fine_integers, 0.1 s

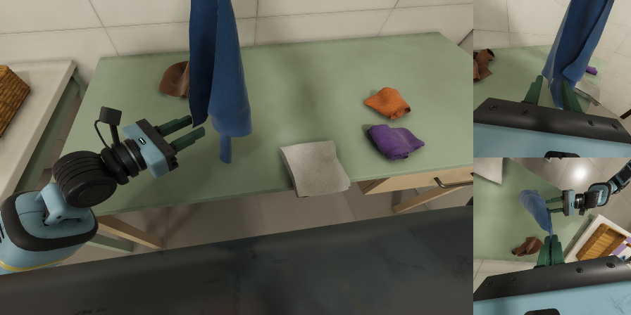R 493 -22 1240, 1 32 -95, -63 74 25, 2. L 475 45 960, 56 -81 -16, -82 -57 1, 36. Base. Head -8 58. Camera 188 -10 1280, 52 -7 -85, -14 -99 0
49344,-2192,124042,-9941,28154,4644,178,47508,4534,96037,17980,-9248,15157,3635,0,0,0,-1403,10138

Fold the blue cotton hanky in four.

49366,-2188,124061,-9963,28143,4649,0,48387,3602,95938,17987,-9246,15146,3635,-4,3,0,-1386,10124
